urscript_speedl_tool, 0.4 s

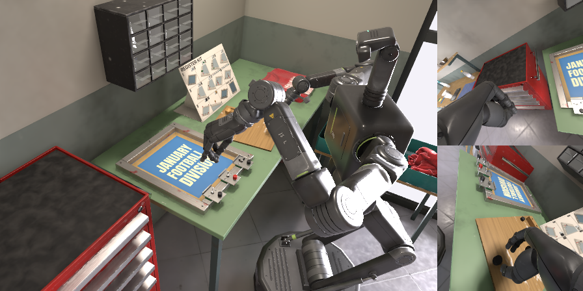R 327 907 1361, 0 100 0, -95 -1 -30, 33, tips 15 23 124, 23 71 125, 7 71 125, -10 40 66, -21 39 60. L 27 573 700, 0 100 0, 100 0 -2, 0, tips 13 -49 121, 21 -45 123, 5 -50 125, -12 -51 122, -28 -88 110. Base. Camera 975, 3 61 79, 100 -5 0

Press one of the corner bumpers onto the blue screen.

speedl(in_tool([0.001, 0.002, 0.004, 0.00, -0.01, -0.01]), a=5) # right
rq_move(168) # right
set_thumb([0.000, 0.000, 0.000]) # right
set_index([0.000, 0.000, 0.000]) # right
set_middle([0.000, 0.000, 0.000]) # right
set_ring([0.000, 0.000, 0.000]) # right
set_little([0.000, 0.000, 0.000]) # right
speedl(in_tool([0.000, -0.001, 0.000, 0.00, 0.00, 0.00]), a=5) # left
rq_move(253) # left
set_thumb([0.000, 0.000, 0.000]) # left
set_index([0.000, 0.000, 0.000]) # left
set_middle([0.000, 0.000, 0.000]) # left
set_ring([0.000, 0.000, 0.000]) # left
set_little([0.000, 0.000, 0.000]) # left
set_base([0.000, 0.000, 0.000])
